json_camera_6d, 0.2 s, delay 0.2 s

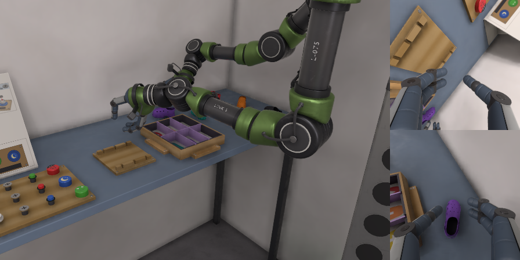R -126 -121 1471, -71 67 21, -32 -57 75, 45, tips 0 -32 145, 12 31 146, -12 31 146. L -222 -28 1129, -59 50 63, -75 -63 -20, 30, tips 0 24 145, 12 -23 147, -12 -23 147. Base. Camera 594, 4 -90 -42
{"right": {"position": [-0.126, -0.121, 1.471], "rotation": [-0.630, -0.466, -0.621, -0.318, -0.574, 0.754], "gripper": 0.045, "thumb": [0.000, -0.032, 0.145], "index": [0.012, 0.031, 0.146], "middle": [-0.012, 0.031, 0.146]}, "left": {"position": [-0.222, -0.028, 1.129], "rotation": [-0.292, 0.593, -0.750, -0.751, -0.628, -0.204], "gripper": 0.030, "thumb": [0.000, 0.024, 0.145], "index": [0.012, -0.023, 0.147], "middle": [-0.012, -0.023, 0.147]}, "base": [0.000, 0.000, 0.000]}

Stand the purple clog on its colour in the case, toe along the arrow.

{"right": {"position": [-0.126, -0.116, 1.474], "rotation": [-0.617, -0.464, -0.636, -0.332, -0.579, 0.744], "gripper": 0.046, "thumb": [0.000, -0.031, 0.146], "index": [0.012, 0.031, 0.146], "middle": [-0.012, 0.031, 0.146]}, "left": {"position": [-0.222, -0.027, 1.129], "rotation": [-0.292, 0.594, -0.750, -0.751, -0.628, -0.204], "gripper": 0.029, "thumb": [0.000, 0.024, 0.145], "index": [0.012, -0.023, 0.147], "middle": [-0.012, -0.023, 0.147]}, "base": [0.000, 0.000, 0.000]}
